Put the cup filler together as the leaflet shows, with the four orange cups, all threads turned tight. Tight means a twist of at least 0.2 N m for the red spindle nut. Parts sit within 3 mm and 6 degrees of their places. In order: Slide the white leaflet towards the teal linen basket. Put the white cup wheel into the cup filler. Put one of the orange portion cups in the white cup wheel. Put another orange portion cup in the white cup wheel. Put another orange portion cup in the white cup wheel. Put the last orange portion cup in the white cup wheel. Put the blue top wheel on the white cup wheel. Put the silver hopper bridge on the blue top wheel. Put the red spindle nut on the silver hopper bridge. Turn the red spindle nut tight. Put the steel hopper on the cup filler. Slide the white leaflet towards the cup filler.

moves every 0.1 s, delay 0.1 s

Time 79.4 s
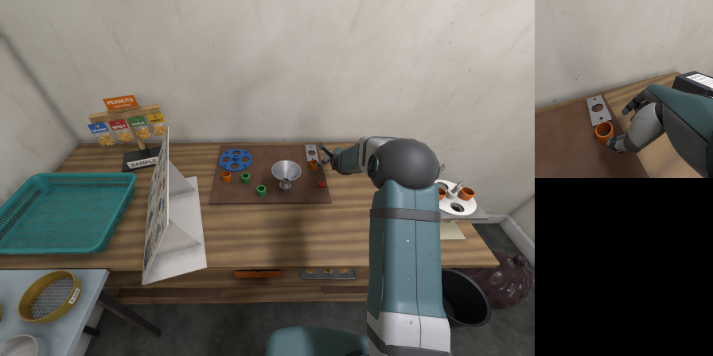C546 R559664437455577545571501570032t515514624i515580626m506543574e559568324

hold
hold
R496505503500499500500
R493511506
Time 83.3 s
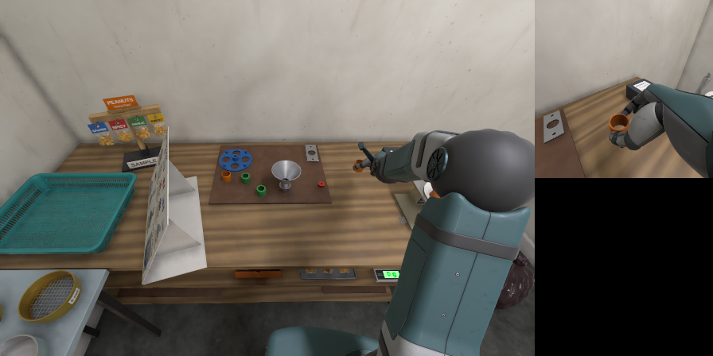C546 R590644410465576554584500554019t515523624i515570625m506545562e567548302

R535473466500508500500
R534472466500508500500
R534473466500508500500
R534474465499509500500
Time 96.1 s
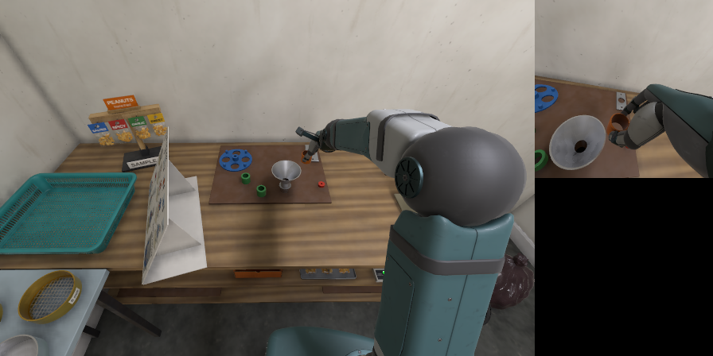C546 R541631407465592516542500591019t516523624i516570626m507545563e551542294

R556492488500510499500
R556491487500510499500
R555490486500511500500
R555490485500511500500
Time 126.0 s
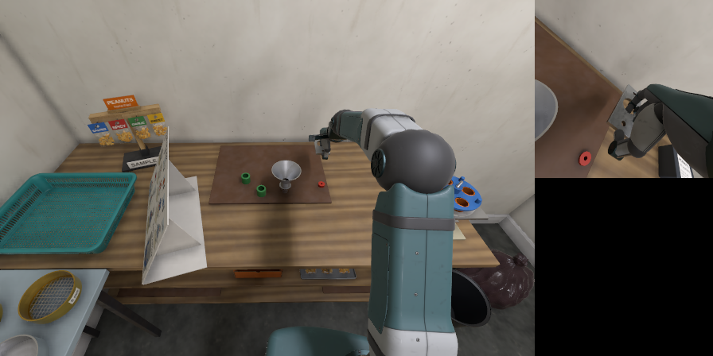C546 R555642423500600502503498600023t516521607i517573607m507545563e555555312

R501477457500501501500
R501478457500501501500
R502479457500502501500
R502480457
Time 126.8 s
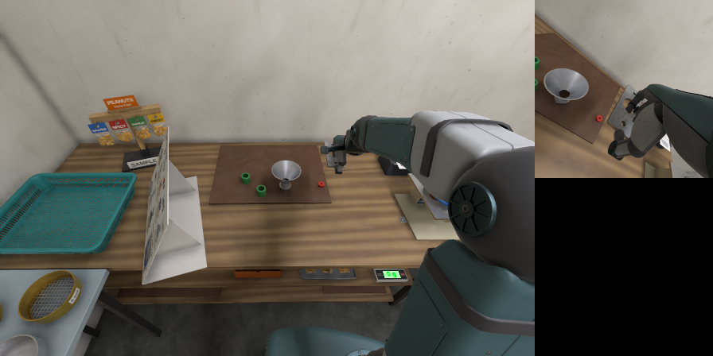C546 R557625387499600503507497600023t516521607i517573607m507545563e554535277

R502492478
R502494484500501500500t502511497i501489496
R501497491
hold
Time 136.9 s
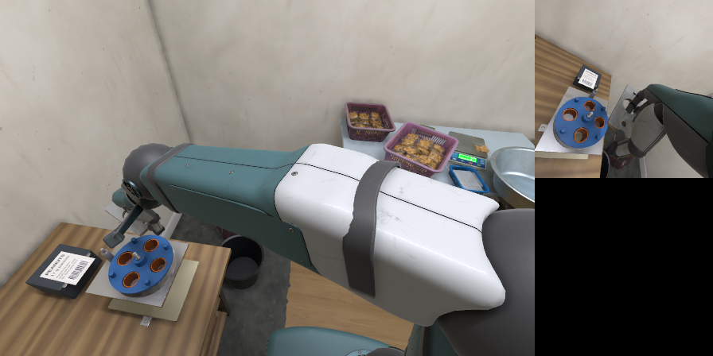C546 R440606320497600499416498554023t515521607i517573607m507545563e541534263

B561500500
Rt502511497 B555500500
B548500501
B540500501
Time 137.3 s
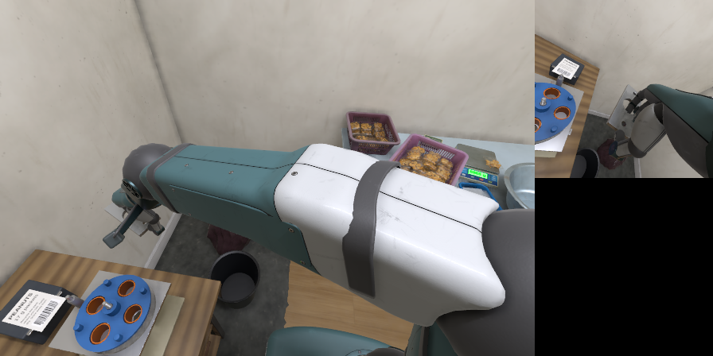C546 R440606320497600499416498554023t515521607i517573607m507545563e541534262

B531500500
B520500500
B509500500
hold
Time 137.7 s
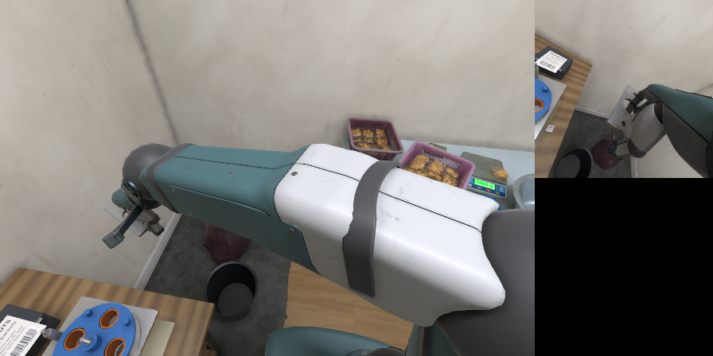C546 R440606319497600499416498554023t516521607i517573607m507545563e541534262

hold
hold
hold
hold
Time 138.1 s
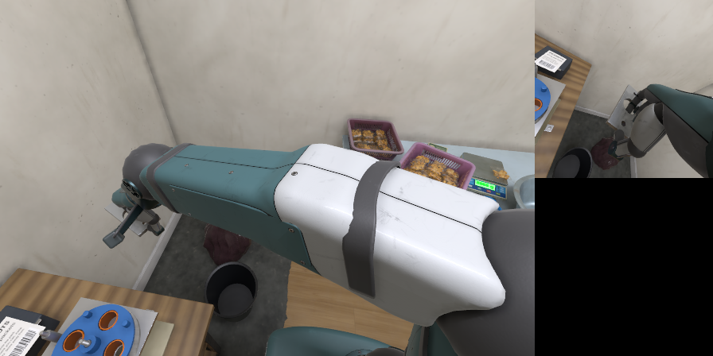C546 R440606320497600499416498554023t516521607i517573607m507545563e541534263

R498501495500499500500
R495503489500497500500
R492504483500496500500
R490504478500494500500
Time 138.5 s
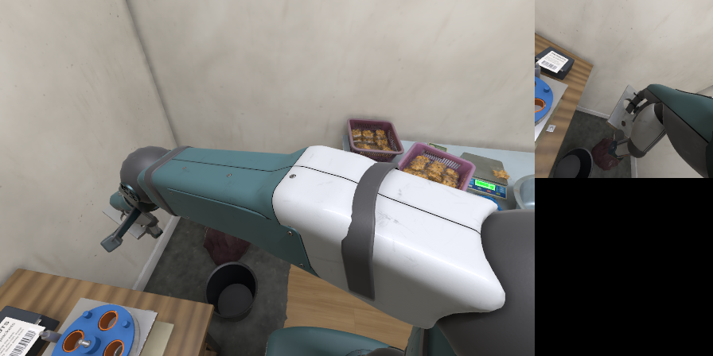C546 R439607318497600499415498553023t516521607i517573607m507545563e541534262

R486502473501493500500
R483500468501491500500
R481501463501490500500
R480503460501489500500
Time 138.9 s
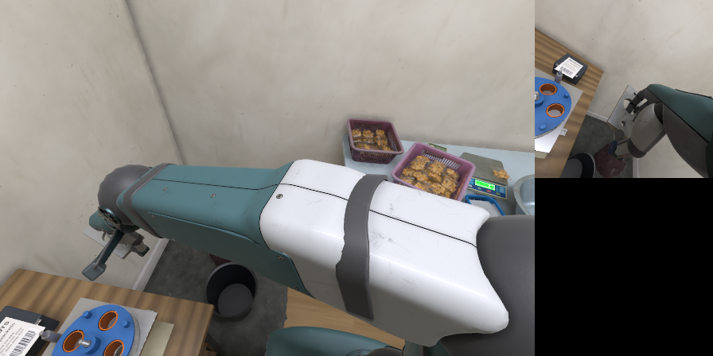C546 R433608305498600500409498542023t516521607i517573607m507545563e539534261

R480506459501489500500
R480508459501489499500
R481513459500489499500
R482516461500490500500
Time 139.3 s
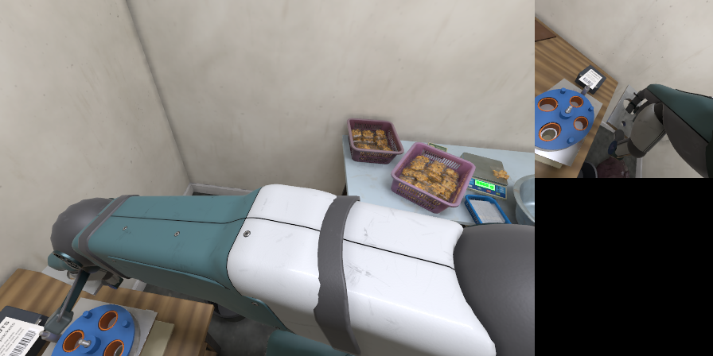C546 R426611291499600501404499528023t516521607i517573607m507545563e536534260

R484521466500492500500
R487523471500493500500
R490523478500495500500
R493521484500496501500
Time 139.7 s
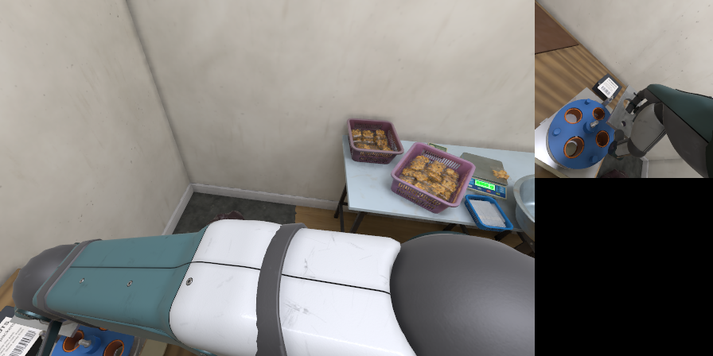C546 R419620276500600502401499515023t516521607i517573607m507545563e529536260

R496518490
R498514494
R499507497
R500502499
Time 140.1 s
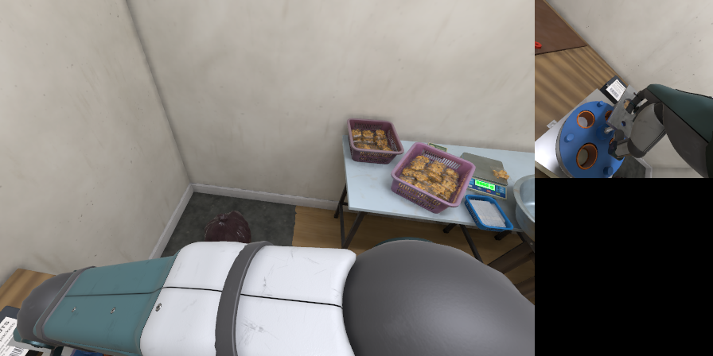C546 R417627272499600502401499512023t516521607i517573607m507545563e526537259

hold
hold
R501503500499501500500
R501507500499502500500
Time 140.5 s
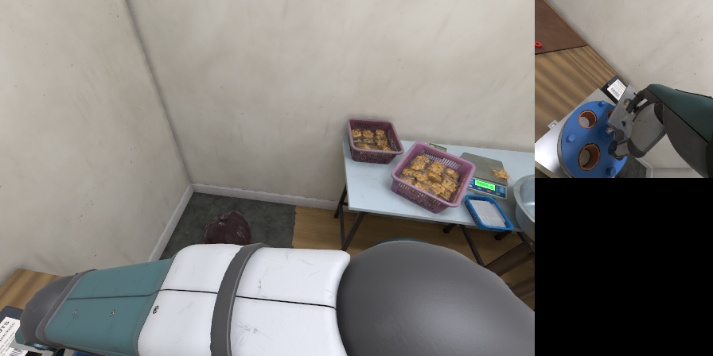C546 R417628272499600502401499513023t516521607i517573607m507545563e525537259

R501509500499502500500
R501510500
R501511500499501501500
R500511500
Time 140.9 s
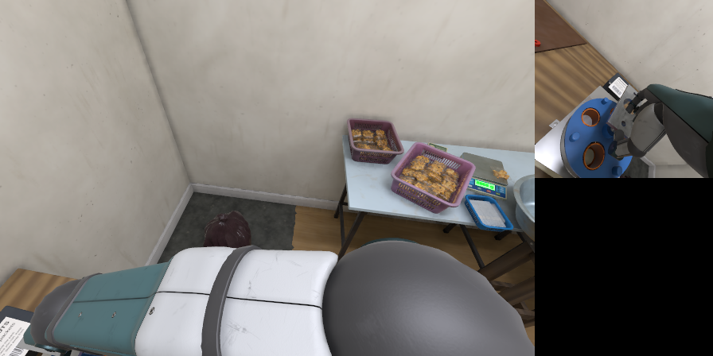C546 R417632272499600500401499515023t516521607i517573607m507545563e524538260

R500510500500500500500
R500509500
hold
R500502500
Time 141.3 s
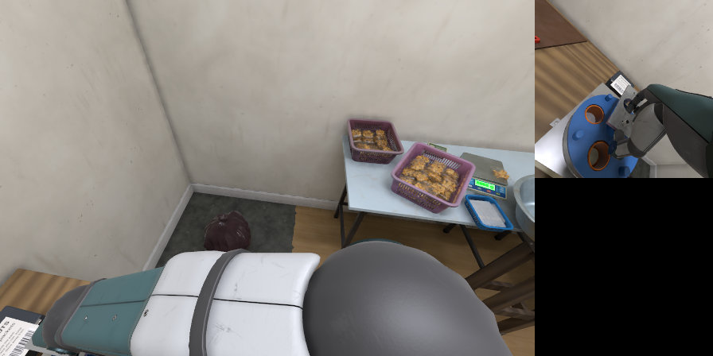C546 R417636272499600500401499515023t516521607i517573607m507545563e522539260

hold
hold
Rt501509498i501492497
Rt500503499i500497499
Rt500499500i500501500
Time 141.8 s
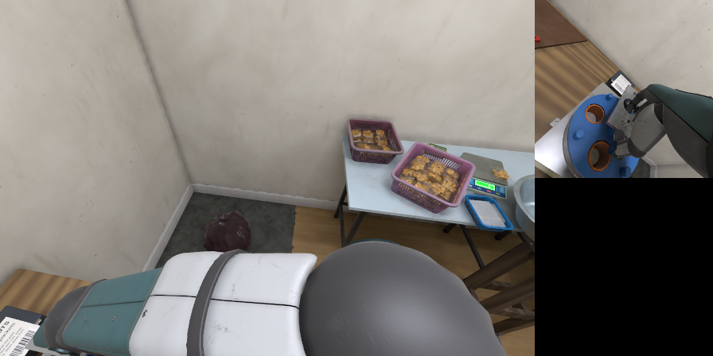C546 R417637272499600500401499515023t516521607i517573607m507545563e522539260

Rt498497500i500503500
Rt499495501i499505501
Rt498494502i499506502m500499505
Rt500496501i499504501m500500506
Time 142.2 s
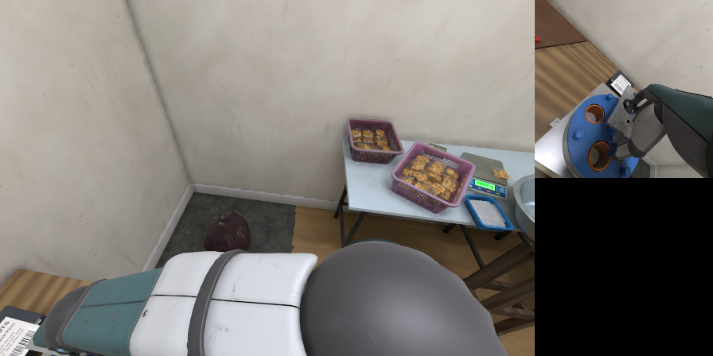C546 R417636272499600500401499515027t515518607i516576608m507545563e522539260

Ri500501500m500500506
R501499500t501500500m499500506
R501493500m499499505
R500486500
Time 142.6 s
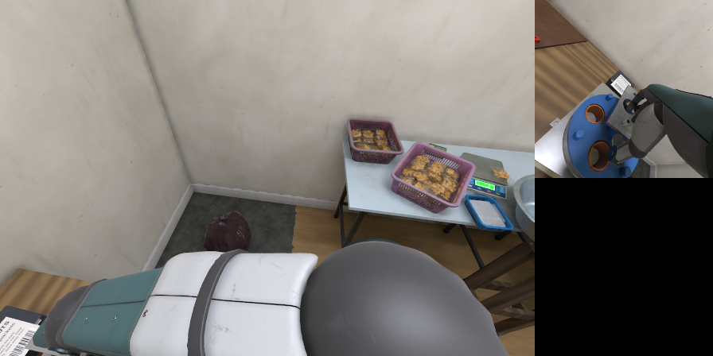C546 R417636272499600500401499515032t515514608i516579609m506544572e522539260

R500481500
R500481500
R500488500
R500496500
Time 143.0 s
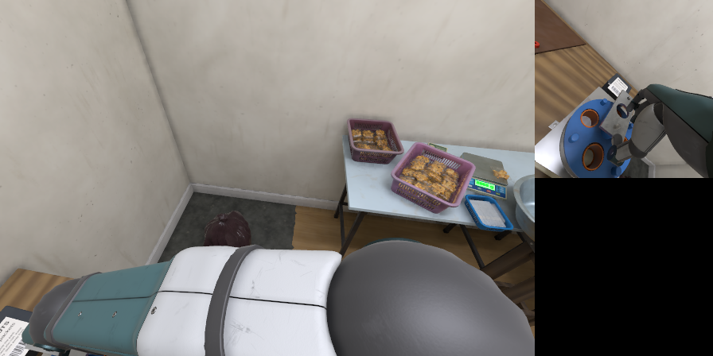C546 R417630272499600500401499515032t515514608i516579609m506543574e525538260

hold
hold
Ri500500501
Rt501498503i499503505
Rt502492511i499511513
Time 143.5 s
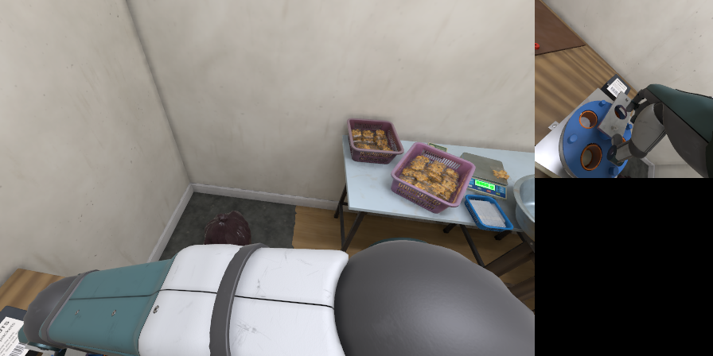C546 R417629272499600500401499515032t515514608i516579609m506543574e525537260

Rt501483515i499520514
Rt499479511i501518509
Rt499483504i501513502
Rt499490500
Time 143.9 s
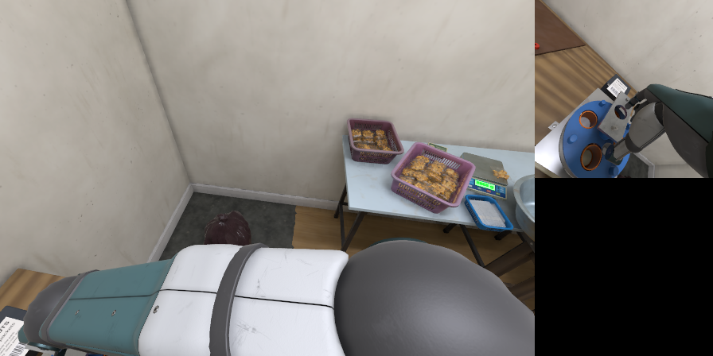C546 R417629272499600500401499515063t516494624i515602624m506543574e525537259

Rt499496499
hold
R501499500
R501495501
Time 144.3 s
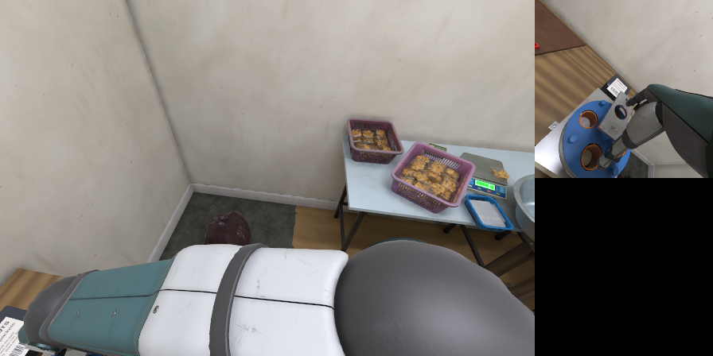C546 R417628272499600500401499515071t515488623i515606624m506543574e526537259

R500491503500501500500
R498488506
R495488510500502500500
R494488511500502500500
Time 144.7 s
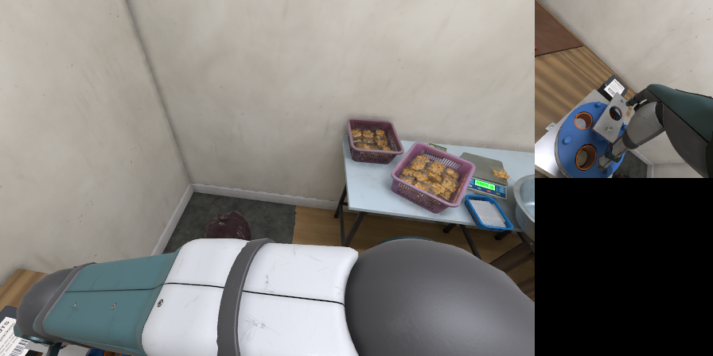C546 R417625274499600500401499516072t515488623i515606624m506543574e526537260

R494489510500502500500
R497493507
R499497503
hold
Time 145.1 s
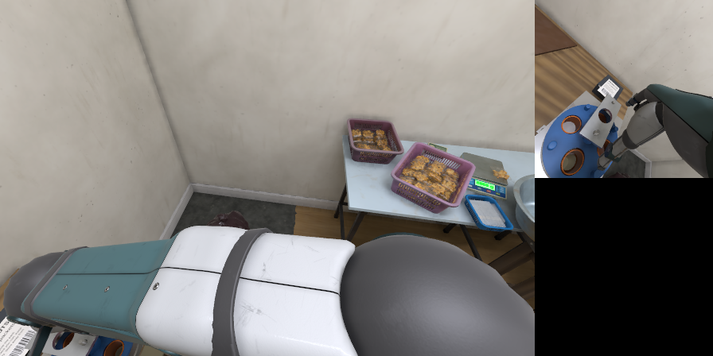C546 R415621277499600500402499519072t515488623i515606624m506543574e526537260

hold
B498500500
B492500500
B482500500
B472500500
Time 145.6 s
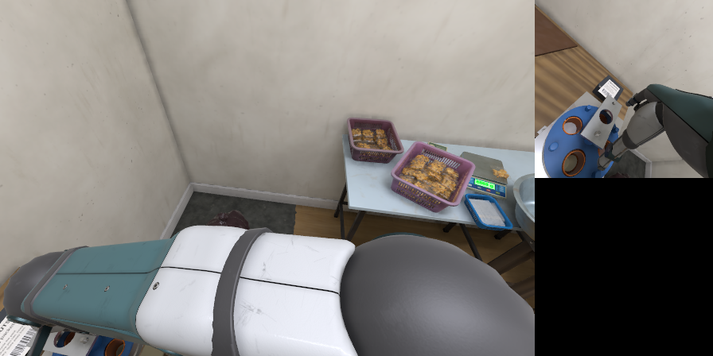C546 R415621277499600500402499518072t515488623i515606624m506543574e526537261

B463500500
B456500500
B449500500
B442500500
